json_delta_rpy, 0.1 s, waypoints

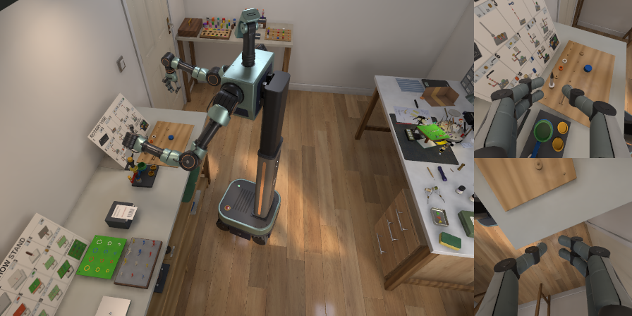R 648 -149 211, 0 0 -100, 100 -10 0, 17, tips 0 -18 146, 12 16 147, -12 16 147. L 585 349 220, 45 -59 -68, -80 -60 -1, 28, tips 0 23 146, 12 -22 147, -12 -22 147. Base. Camera -392 1206 1384, 26 -61 -75, -92 -39 0

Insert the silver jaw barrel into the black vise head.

{"right": {"position": {"x": 0.9, "y": -0.3, "z": -0.6}, "grip": 0.14, "thumb": {"thumb_x": 0.0, "thumb_y": -0.1, "thumb_z": 0.0}, "index": {"index_x": 0.0, "index_y": 0.7, "index_z": 0.3}, "middle": {"middle_x": 0.0, "middle_y": 0.7, "middle_z": 0.3}}, "left": {"position": {"x": 8.5, "y": -37.1, "z": -91.7}, "rotation": {"roll": -19.5, "pitch": -15.1, "yaw": 18.4}, "grip": 0.21, "thumb": {"thumb_x": 0.0, "thumb_y": 0.1, "thumb_z": 0.0}, "index": {"index_x": 0.0, "index_y": -0.1, "index_z": 0.0}, "middle": {"middle_x": 0.0, "middle_y": -0.1, "middle_z": -0.1}}, "base": {"forward": -0.1, "left": 0.0, "turn_left": 0.1}}
